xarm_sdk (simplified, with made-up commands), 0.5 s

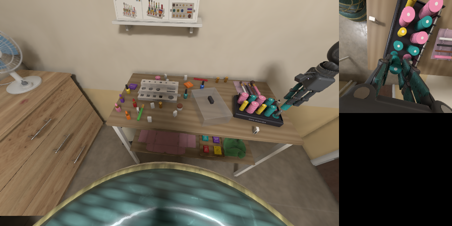R 649 -497 170, 4 -1 -100, 99 -11 5, 27. Camera 126 12 581, 63 11 -77, 18 -98 0
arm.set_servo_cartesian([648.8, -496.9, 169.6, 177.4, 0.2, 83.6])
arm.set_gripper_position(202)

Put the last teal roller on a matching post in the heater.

arm.set_servo_cartesian([647.5, -496.6, 140.5, 177.4, 0.2, 83.6])
arm.set_gripper_position(133)
